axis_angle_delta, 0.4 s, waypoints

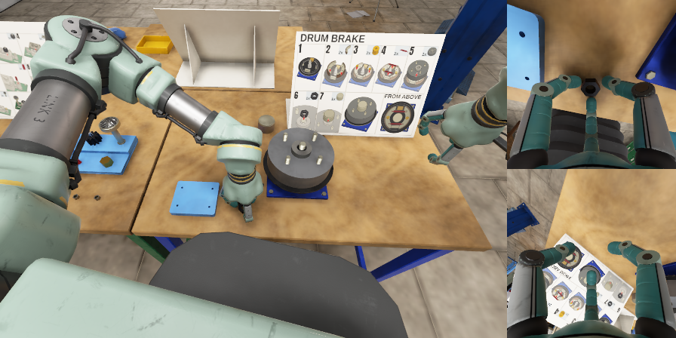R 552 -327 165, 41 -9 -91, -26 94 -21, 56, tips 0 -36 146, 31 18 146, -31 18 147. L 362 101 17, 0 0 -100, 84 -54 0, 37, tips 0 27 146, 23 -13 146, -23 -14 146. Base. Head 13 54. Camera 98 15 564, 57 13 -81, 22 -97 0

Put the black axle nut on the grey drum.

right position: 0.0 0.0 0.0; gripper: 5.6; thumb: 0.0 0.0 0.0; index: 0.0 -0.1 0.0; middle: 0.0 0.0 0.0
left position: 0.0 0.0 -0.2; rotation: 0.09 0.15 0.99 0.5; gripper: 2.4; thumb: 0.0 -0.6 0.0; index: -0.6 0.4 0.0; middle: 0.6 0.4 0.0
base: 0.0 0.0 0.0
